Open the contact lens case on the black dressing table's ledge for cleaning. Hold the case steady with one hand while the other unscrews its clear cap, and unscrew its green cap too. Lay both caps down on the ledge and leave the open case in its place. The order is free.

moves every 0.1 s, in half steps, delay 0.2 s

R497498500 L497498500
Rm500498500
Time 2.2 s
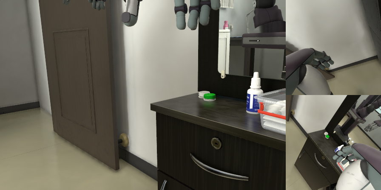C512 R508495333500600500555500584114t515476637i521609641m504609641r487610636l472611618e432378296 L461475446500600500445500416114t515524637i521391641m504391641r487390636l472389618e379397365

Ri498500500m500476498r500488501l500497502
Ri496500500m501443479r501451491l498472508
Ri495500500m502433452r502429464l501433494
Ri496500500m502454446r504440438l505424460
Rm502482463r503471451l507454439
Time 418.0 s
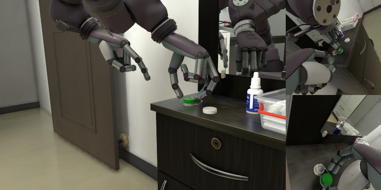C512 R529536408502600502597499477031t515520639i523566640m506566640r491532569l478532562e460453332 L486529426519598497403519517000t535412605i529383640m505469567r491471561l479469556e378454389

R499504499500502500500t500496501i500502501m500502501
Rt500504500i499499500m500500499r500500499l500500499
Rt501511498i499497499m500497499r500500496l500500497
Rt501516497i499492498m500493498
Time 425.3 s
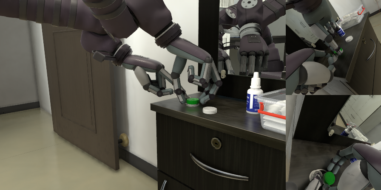C512 R531538407502600501600498498033t515519639i524566641m506566641r491535563l478534556e460451327 L510545421527596495405527516000t535412605i530379639m505469567r491471561l479469556e393480391

Rr500498505l501498504 Li496535508
Rl500499502
Li496536508
hold
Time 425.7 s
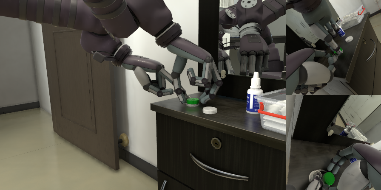C512 R531538407502600501600498498033t515518639i524566641m506566641r491532570l478532562e460451327 L510545421527596495405527516000t535412605i530379639m505469567r491471561l479469556e393480391

hold
R497498500
Rt500505500i500495500m500494499
R496500502 Li495536507
Ri499495500m500495500
R499498501t500499500i499495500m500501500
Rt500505499i499497499m500497499
Rt501518496i499493497m500492496r500501497l500501498 Li496534507
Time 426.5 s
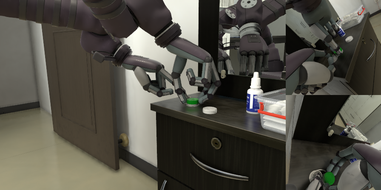C512 R531538407502600501600498498026t515521640i524562641m506562641r491532570l478532562e460451328 L510545421527596495405527516000t535412605i530380639m505469567r491471561l479469556e393480391

Rt502524494i499491496m500489496r500500496l500500497
Rm499491496r500500496l500501497
Ri498491497m499490496r500501496l500501497 Li496533507
Rr500501496l500501497
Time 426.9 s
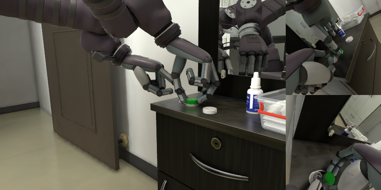C512 R530538407502600501600498498023t515522639i524559640m507560640r491533567l478532561e460451328 L510545421527596495405528516000t535412605i530381639m505469567r491471561l479469556e393479391

Rt502525493i498489496m500489495l500501497 Li496532507
Rt502528491i498487495m500487494r500501497l500501497
Rt503531490i498486495m500486494r500501497l500501497 Li495531507
Ri497486495r500501497l500501497
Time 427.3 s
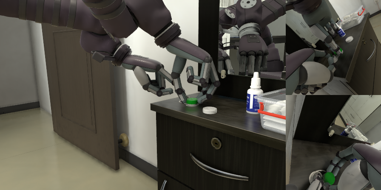C512 R530538407502600501600498498022t515523639i524559640m506560640r491533562l477533556e460451328 L510545421527596495405528516000t535412605i530381639m505469567r491471561l479469556e393479391

Rr500501497
Rr500502498l500501498 Li496530508
hold
hold
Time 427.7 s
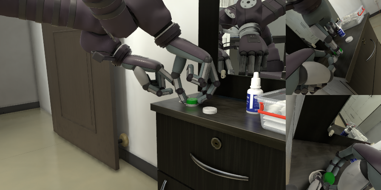C512 R530538407502600501600498498022t515523639i524559640m506560640r491535558l477535553e460451328 L510545421527596495405528516000t535412605i530381639m505469567r491471561l479469556e393479391

Li496530507
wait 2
R500498500500496500500t504540484i496481492m499481491
R499498499500492500500t504542483i496480491m499480490
R499498499500490500500t504544481i496478490m499478489 L486544498
R499498499500488500500 Li496531507
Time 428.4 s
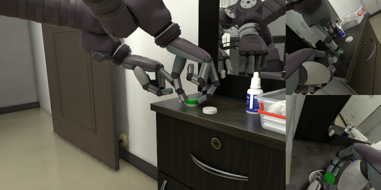C512 R530538407502600501600498500021t515524639i523559640m505560640r491536558l477535552e460451327 L510545421527596495405528516000t535412605i530381640m505469567r491471561l479469556e393479391

R499498499500488500500
R497498497500488500500 Li496531506
hold
R499498499500494500500
